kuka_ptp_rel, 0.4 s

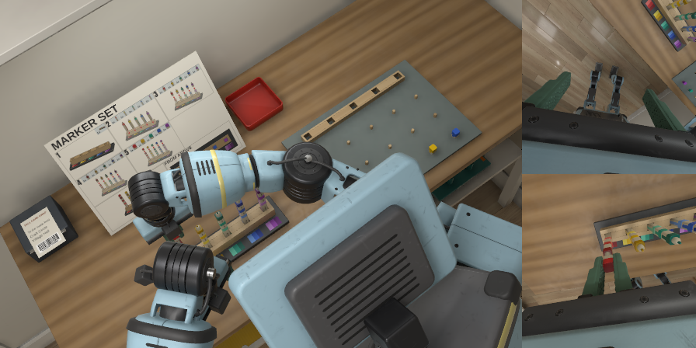R joints 124 8 -84 49 89 -98 71, 648 -94 194, 0 0 -100, -49 -87 0, 14. L joints 153 18 -81 85 -57 110 -103, 423 54 423, 0 0 -100, 0 -100 0, 110. Torso joints 391. Base. Camera 92 228 1481, 30 -36 -88, -89 -43 -13

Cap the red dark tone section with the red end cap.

R: PTP_REL {A1 -0.11, A2 -0.07, A3 -2.50, A4 0.28, A5 1.61, A6 1.98, A7 0.34}
R: GRIP(0.0)
